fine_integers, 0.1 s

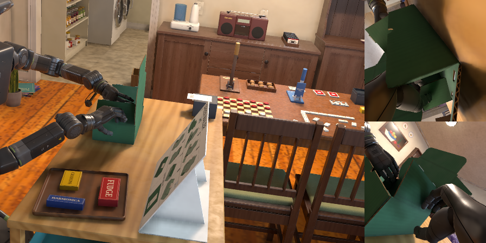R 562 98 82, 37 64 -67, 24 64 73, 42, tips 15 16 125, 20 67 123, 4 78 125, -12 78 122, -27 80 110. L 535 343 55, 90 25 -36, -28 96 -3, 0, tips 15 -40 124, 20 -53 126, 4 -52 125, -13 -48 122, -28 -50 110. Base. Camera 1125 -1404 779, -19 91 -38, 96 25 12
56173,9800,8200,5453,26039,11139,4152,1511,1586,12461,2034,6718,12309,374,7757,12529,-1239,7786,12192,-2733,7981,10957,53490,34296,5548,-3000,19147,1581,0,1466,-4014,12373,1996,-5311,12573,430,-5225,12471,-1264,-4770,12175,-2757,-4988,10964,0,0,0

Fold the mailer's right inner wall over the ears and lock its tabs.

56135,10983,8044,4044,26046,9423,4950,1521,1595,12463,2334,8418,12609,377,7762,12525,-1236,7798,12191,-2739,7995,10956,53466,34230,4624,-3024,19188,1577,0,1771,-6314,11360,1959,-3740,11886,490,-4541,12097,-1289,-4731,12157,-2748,-4984,10964,4,3,0
